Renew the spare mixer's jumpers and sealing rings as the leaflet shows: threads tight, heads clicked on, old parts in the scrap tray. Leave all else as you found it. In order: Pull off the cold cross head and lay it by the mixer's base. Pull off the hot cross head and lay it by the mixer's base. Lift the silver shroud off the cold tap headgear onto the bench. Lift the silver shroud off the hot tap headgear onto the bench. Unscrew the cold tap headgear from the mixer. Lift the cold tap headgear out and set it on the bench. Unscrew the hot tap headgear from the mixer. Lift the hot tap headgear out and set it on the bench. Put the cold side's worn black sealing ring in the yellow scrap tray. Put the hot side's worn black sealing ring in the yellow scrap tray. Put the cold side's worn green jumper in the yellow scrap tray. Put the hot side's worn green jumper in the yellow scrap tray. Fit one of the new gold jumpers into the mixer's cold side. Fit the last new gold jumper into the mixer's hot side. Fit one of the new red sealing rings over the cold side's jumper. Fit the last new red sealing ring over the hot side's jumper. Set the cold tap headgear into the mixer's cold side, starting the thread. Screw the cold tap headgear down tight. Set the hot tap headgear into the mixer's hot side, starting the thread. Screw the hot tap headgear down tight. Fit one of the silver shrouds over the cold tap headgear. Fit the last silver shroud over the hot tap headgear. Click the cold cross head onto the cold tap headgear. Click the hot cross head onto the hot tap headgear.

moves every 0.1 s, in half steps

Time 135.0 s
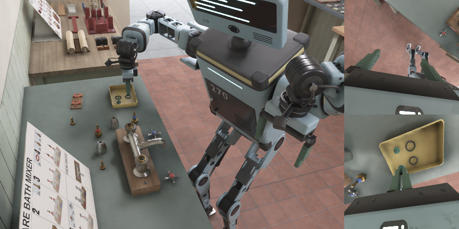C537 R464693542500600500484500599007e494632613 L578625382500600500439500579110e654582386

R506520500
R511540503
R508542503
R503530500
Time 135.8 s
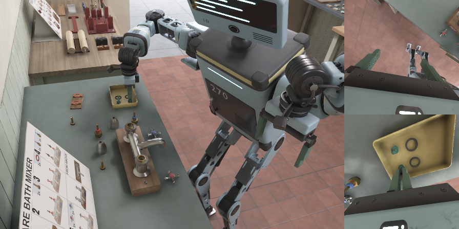C537 R466701543500600500484500599007e494632613 L578625382500600500439500579110e654582386

hold
hold
hold
R499480499
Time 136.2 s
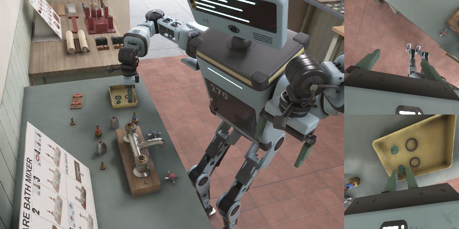C537 R466701543500600500484500599024e493632613 L578625382500600500439500579110e654582386

R496448498
R480436486
R453448462
R427470442
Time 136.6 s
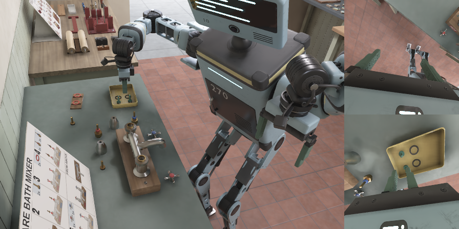C537 R458689537500600500484500599024e489631610 L578625382500600500439500579110e654582386

R413494433
R411508430e425484422
R411512430e434482420
R409512431e441486416
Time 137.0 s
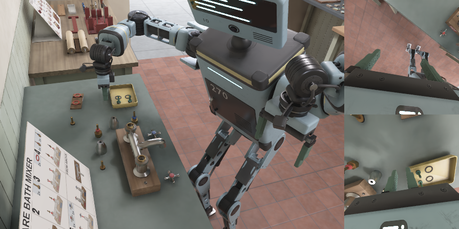C537 R438690522501600500484500599024e473628593 L578625382500600500439500579110e654582386

R409514431499500501500e448494415
R411514430e453494408
R413512433
R420510440
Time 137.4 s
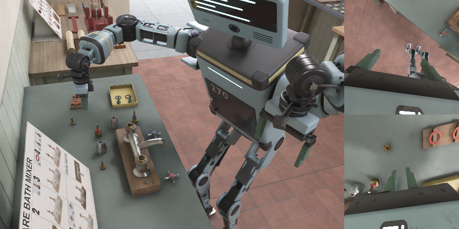C537 R419693507501600500484500599024e462626572 L578625382500600500439500579110e654582386

R432512448
R443510457
R455508468
R471504480
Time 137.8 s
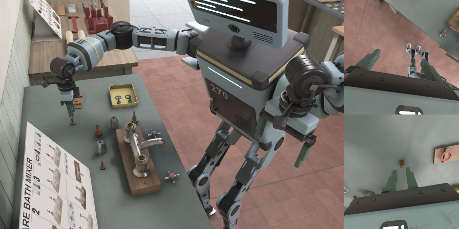C537 R408695498500600500484500599024e458628556 L578625382500600500439500579110e654582386

R488502492
hold
hold
hold
R500500500
